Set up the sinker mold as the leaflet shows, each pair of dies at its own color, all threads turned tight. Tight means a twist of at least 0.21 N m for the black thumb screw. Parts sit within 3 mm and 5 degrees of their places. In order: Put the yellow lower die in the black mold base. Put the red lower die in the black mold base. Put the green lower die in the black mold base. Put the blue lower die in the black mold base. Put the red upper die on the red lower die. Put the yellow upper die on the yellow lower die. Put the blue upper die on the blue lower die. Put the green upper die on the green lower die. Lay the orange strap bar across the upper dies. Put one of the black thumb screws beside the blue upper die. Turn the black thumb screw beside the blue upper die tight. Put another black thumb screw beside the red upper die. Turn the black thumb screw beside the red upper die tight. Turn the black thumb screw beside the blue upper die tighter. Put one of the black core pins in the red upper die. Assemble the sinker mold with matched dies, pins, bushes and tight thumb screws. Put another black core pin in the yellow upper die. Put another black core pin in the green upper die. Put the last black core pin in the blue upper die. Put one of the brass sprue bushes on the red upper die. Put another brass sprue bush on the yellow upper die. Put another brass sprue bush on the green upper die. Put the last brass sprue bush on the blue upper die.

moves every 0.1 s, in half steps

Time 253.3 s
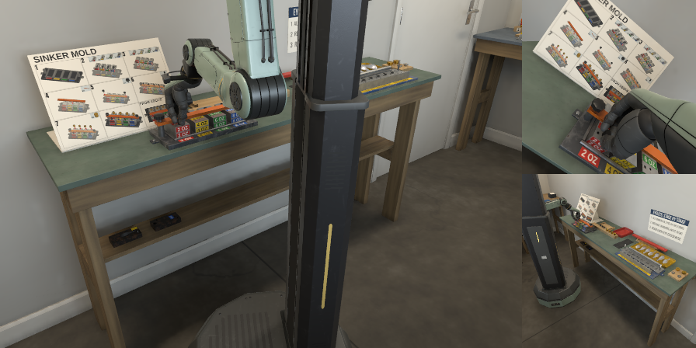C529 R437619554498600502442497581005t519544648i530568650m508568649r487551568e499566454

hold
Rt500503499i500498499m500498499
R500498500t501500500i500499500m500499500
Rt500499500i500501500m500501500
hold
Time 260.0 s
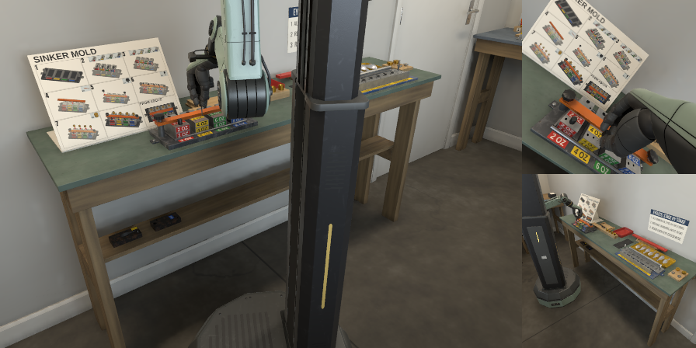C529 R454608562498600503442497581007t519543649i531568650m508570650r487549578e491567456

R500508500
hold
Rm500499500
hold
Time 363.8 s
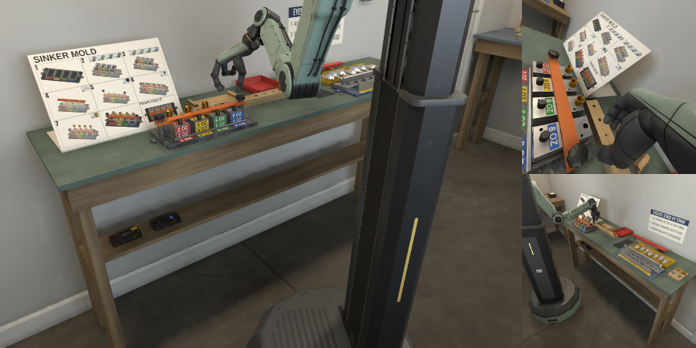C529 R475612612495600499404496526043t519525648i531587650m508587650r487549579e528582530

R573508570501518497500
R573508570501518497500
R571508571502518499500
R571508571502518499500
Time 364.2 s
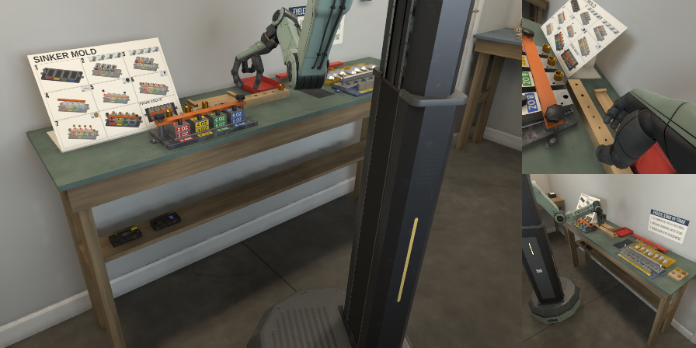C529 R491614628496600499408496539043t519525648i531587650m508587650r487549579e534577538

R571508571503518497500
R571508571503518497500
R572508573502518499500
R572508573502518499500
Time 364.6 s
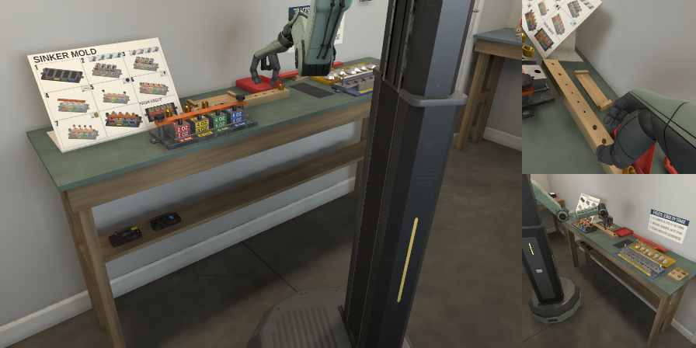C529 R505616642497600500414497550043t519525648i531587650m508587650r487549579e539570548

R571508569504518498500
R559506559504514498500
R545504546502512499500
R529502531502508499500
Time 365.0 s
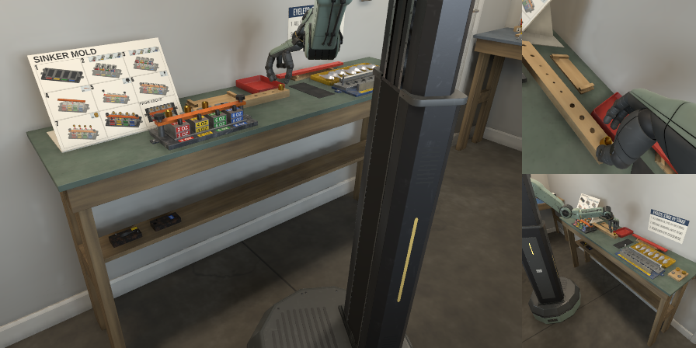C529 R520618657497600501420497560043t519525648i531587650m508587650r487549579e545561557

R519500518502504499500
R509500509
R504500505501502497500
hold
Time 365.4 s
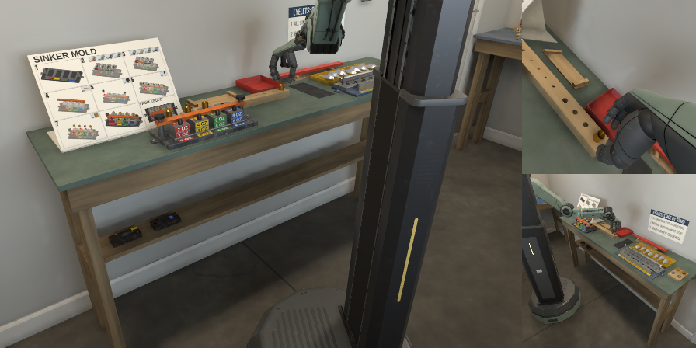C529 R524618661498600501422498563043t519525648i531587650m508587650r487549579e546558559

hold
R500500500
hold
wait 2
R493514499t500503500i500498500m500497500
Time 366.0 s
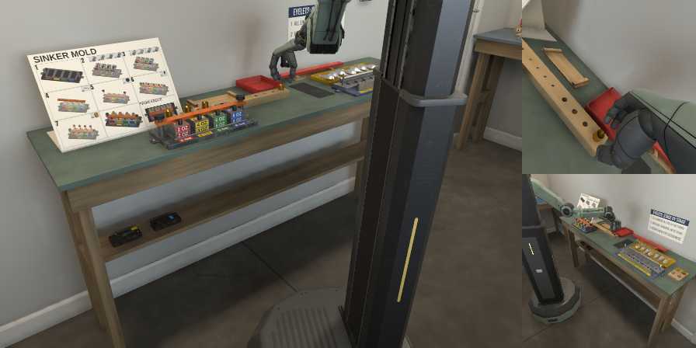C529 R524618661498600501422498563043t519525648i531587650m508587650r487549579e546558559

R487530501t500507500i500494500m500493500
R492534501t500510500i500491500m500490500
R498528501t500511500i500489500m500489500
R499516498t500510500i500489500m500489500
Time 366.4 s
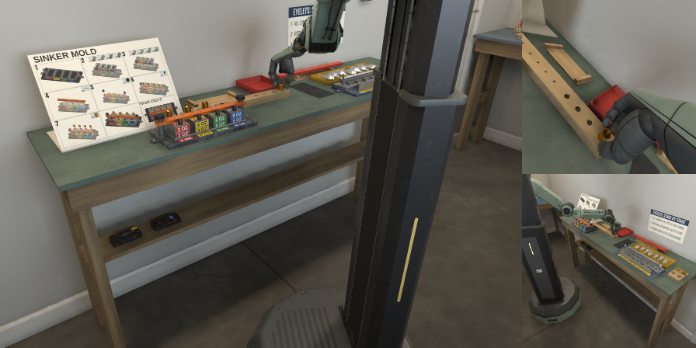C529 R522625661498600501422498563024t519535648i531578650m508577650r487549579e545557560

Rt500508500i500496500m500495500
Rt500503500i500499500m500496500
R500500500t501504498i499498499m500498498
Rt501510496i499494498m499494497r500500496
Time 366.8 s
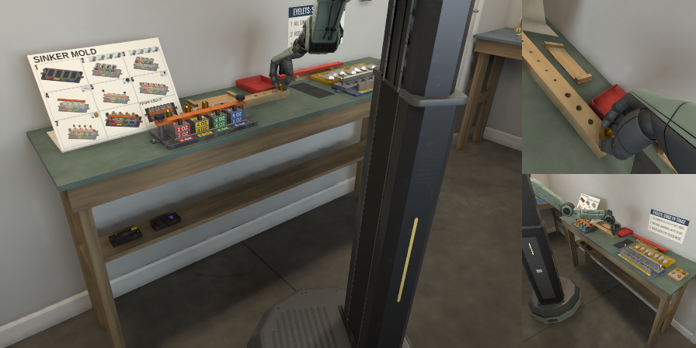C529 R522626661498600501422498563015t519539649i531574650m508572650r487549579e545558560

Rt501511496i499493498
Rt501511497m500494498
R499494498m500494498r500500497
R497476497501502502500r500500497
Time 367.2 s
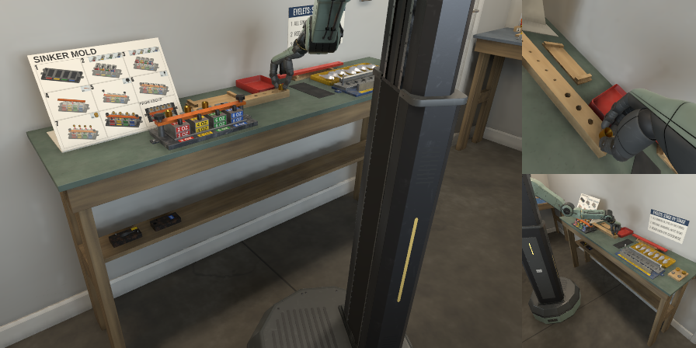C529 R522625661498600501423498563013t520540648i531573649m508571649r487549575e545558559

R492458493501504502500t500511497r500500497
R482466480500510500500t500512497r500501497
R469482466499518498500t500513496i499493498m500493497r500501497
R463492457500522500500t501515496m500492497r500501497
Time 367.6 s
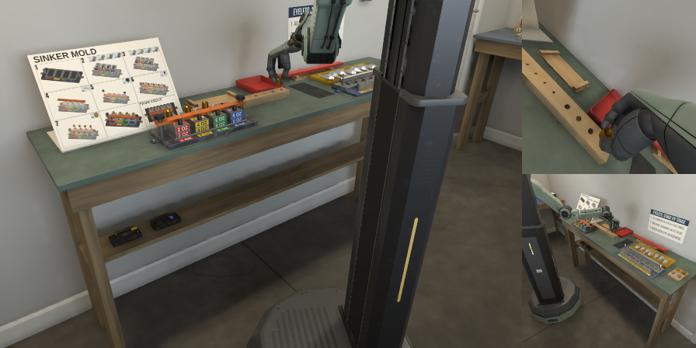C529 R518619657498600502428497569012t520541648i531573649m508571650r487550571e542566552

R456494452500526500500t501516495i499492498r500501497
R450494443498530501500
R444492440500532500500m499491496r500501498
R440492435500534500500i498492497r500501499
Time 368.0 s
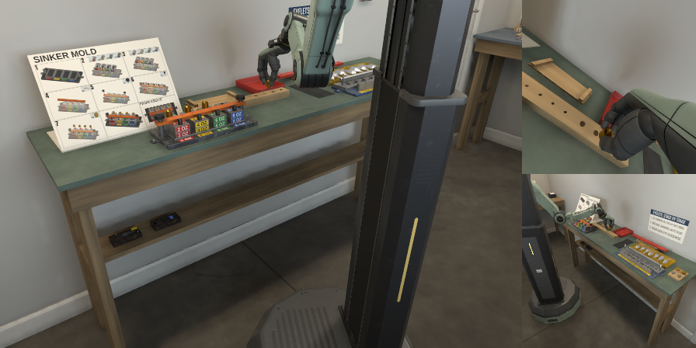C529 R507617645498600503445497584012t520541648i531572650m508571650r487551568e536579536

R437492432500536500500
R436492430500536500500
R436492430498536501500
R436492430497538499500
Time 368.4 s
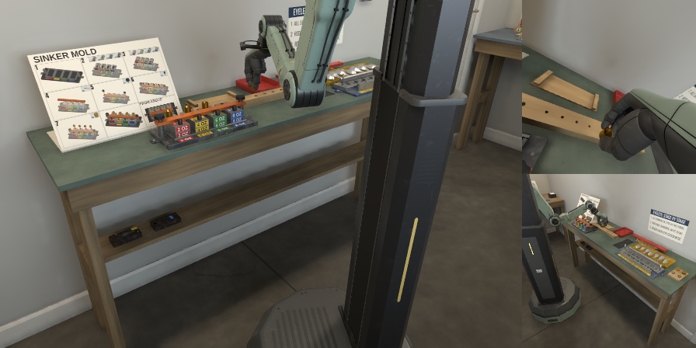C529 R493615629499600503471496596012t520541648i531572649m508571649r486551567e529586521

R436492430497538499500
R436492430498536501500
R435492433500536500500
R437492432499536498500
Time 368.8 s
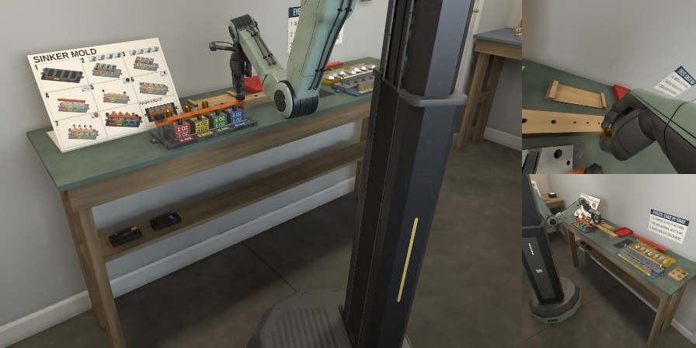C529 R479613613500600504500496600012t520541648i531572649m508571649r486551567e523589512

R438492436498534501500
R449494446498530501500
R463498462497522499500
R478504479497512499500t500516495
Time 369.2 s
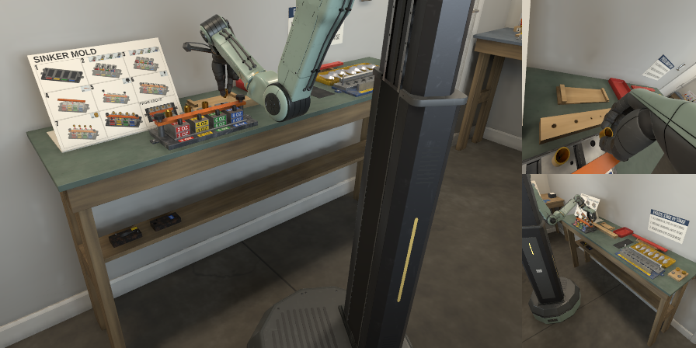C529 R469612602500600504521496598012t520541648i531572649m508571649r486551567e517589508

R489508490
R497508497
R500506500
hold
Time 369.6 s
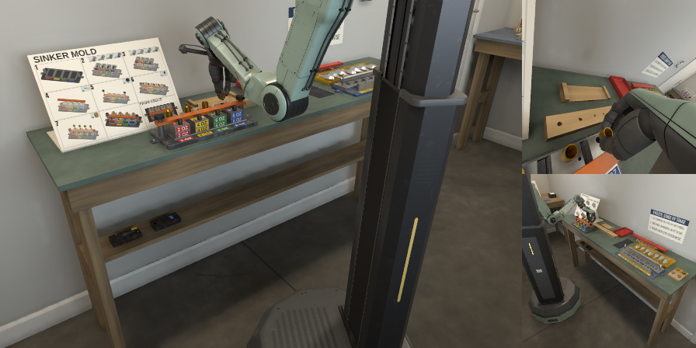C529 R467614600501600503524497597012t519541648i531572649m508571649r486551567e516589508

hold
hold
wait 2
R499508498
R498516496503500501500
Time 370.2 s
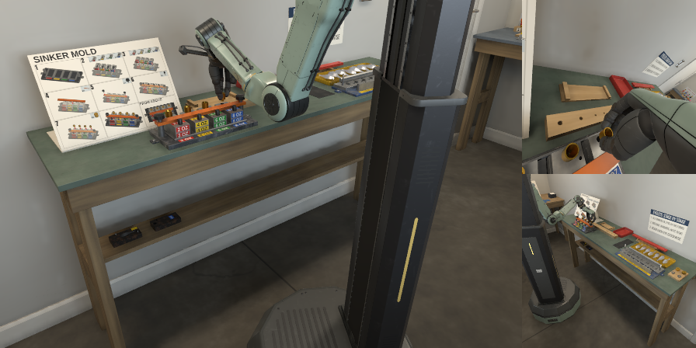C529 R466615600501600503524497597012t519541648i531572649m508571649r486551567e516589508

R498516496
R499510498
R500508500
R500510500
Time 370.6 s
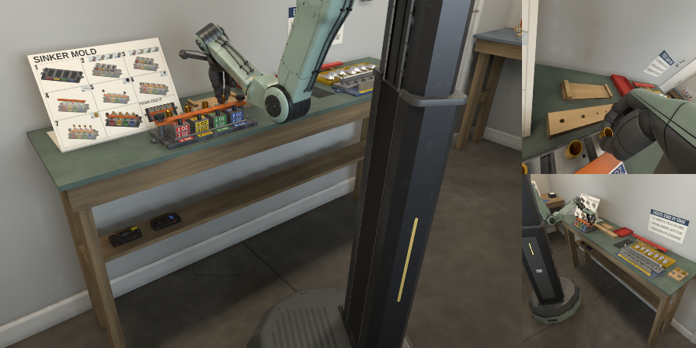C529 R466617600500600504524496597012t519541648i531572649m508571649r486551567e517589506

R500508500
R498506501
R498504501t499515495
hold
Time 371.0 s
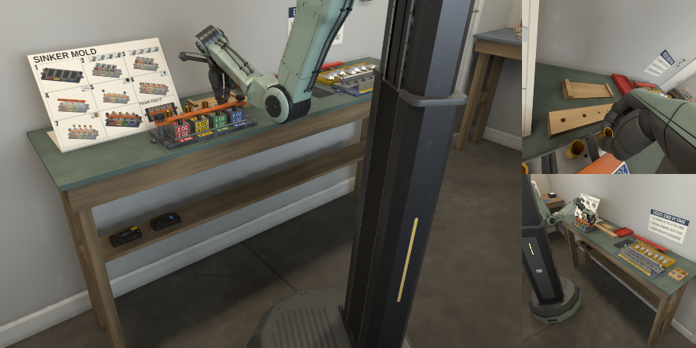C529 R466619600500600504524496597012t519541648i531572649m508571649r486551567e517589506

hold
Rt500512496i499494498m500494497
R502498499t500504499i500498499m500498499
Rt501500500i500501500m500501500
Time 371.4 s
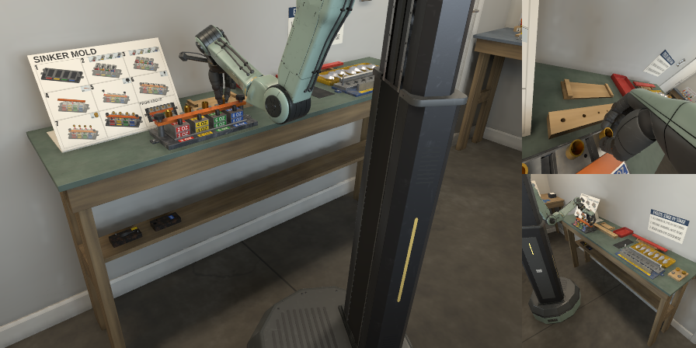C529 R466619600500600504524496597013t519540648i531572649m508572650r486551567e517589506

Rt500499500
Ri500501500m500501500
R499496498t500499500i500501500
R499480498t500498500i500503500m500503500
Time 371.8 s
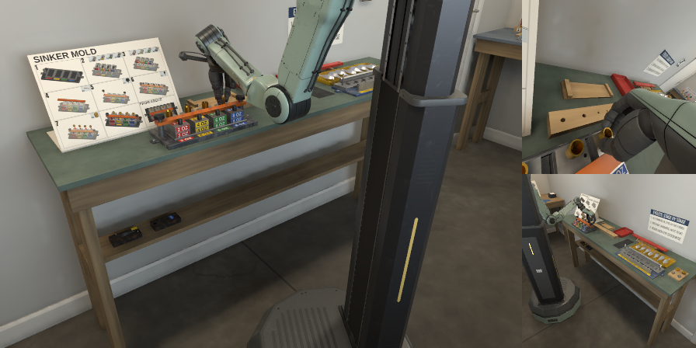C529 R466618600500600504524496597017t519538648i531574650m508574650r486551567e517589506

R499462498t500493500i500508500m500508500r500499504
R501448488500494500500t500490500i500510500m500511500r500499506
R503444477500488500500t501488500i500512500m500512500r500499506
R505446463498482501500t501488500i500511500m500511500r500499507
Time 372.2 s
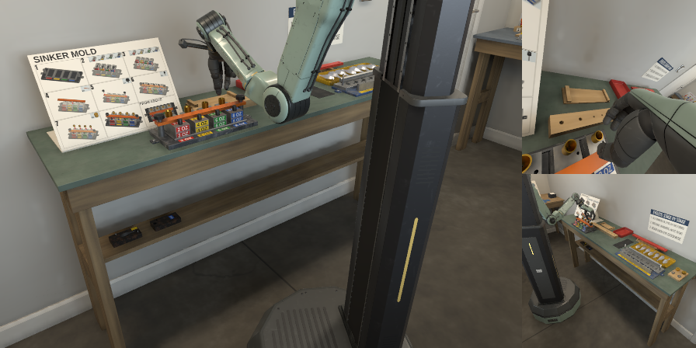C529 R466608597500600504520496598036t519529648i531584649m508584650r487550573e517589506

R507450451497478499500t500488500i500511500m500511500r500499506
R509454446499476498500t500488500i500511500m500511500r500498505
R507456447499474498500t500489500i500511500m500511500
R507456447497474499500t500489500i500511500m500511500
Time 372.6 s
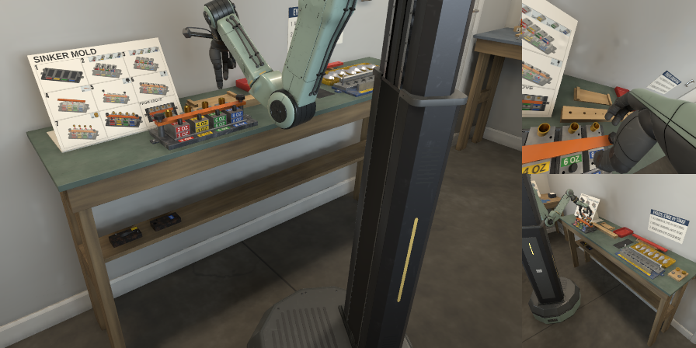C529 R468596584500600504499496600068t519513648i531600650m508600650r487548579e520591502

R506456449497474499500t500489500i500511500m500511500
R506462456497478499500t500488500i500511500m500511500
R504472465498484501500t500489500i500511500m500511500
R503482477498488501500i500507500
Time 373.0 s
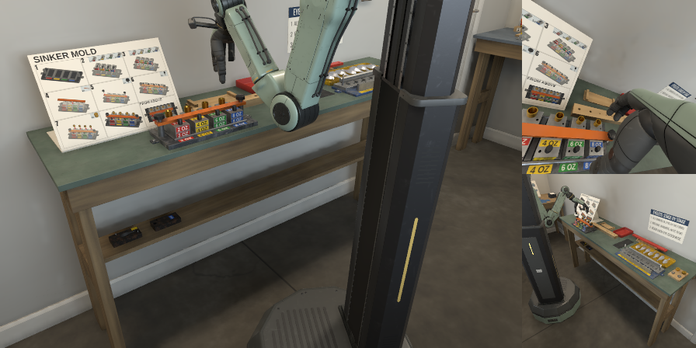C529 R469588575499600504484496599096t519499649i531614650m508614650r487548579e522592500

R502488486
R499494494497496499500
R499496498
R500500500500500500500
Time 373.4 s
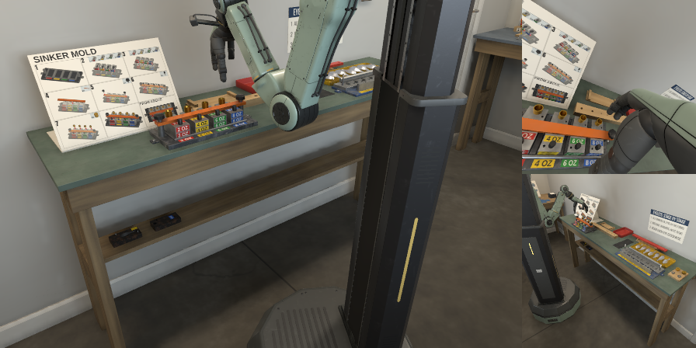C529 R469587574499600502481497598100t519497648i531616650m508616650r487548579e522592500

R500500500
hold
hold
hold
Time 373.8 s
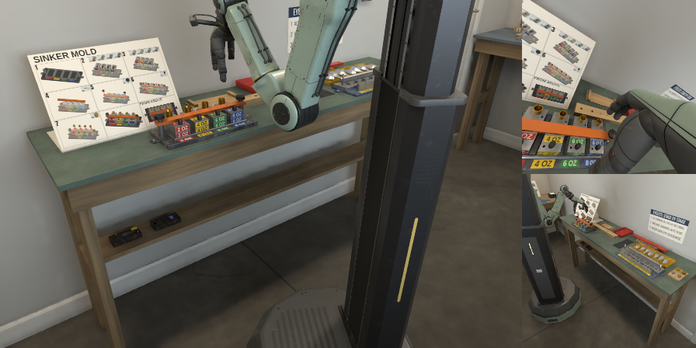C529 R469587574499600503481497598100t519497648i531616650m508616650r487548579e522592500

hold
hold
hold
hold
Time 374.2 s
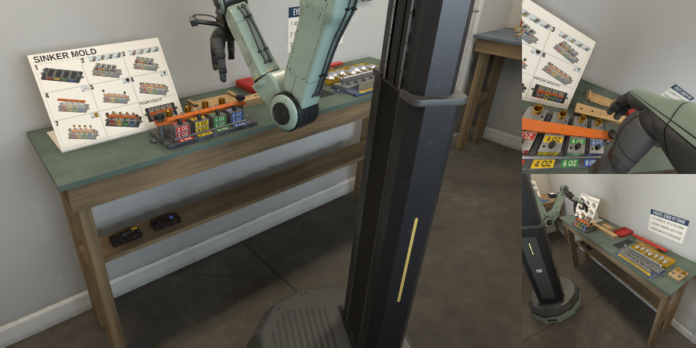C529 R469587574499600503481497598100t519497648i531616650m508616650r487548579e522592500

done
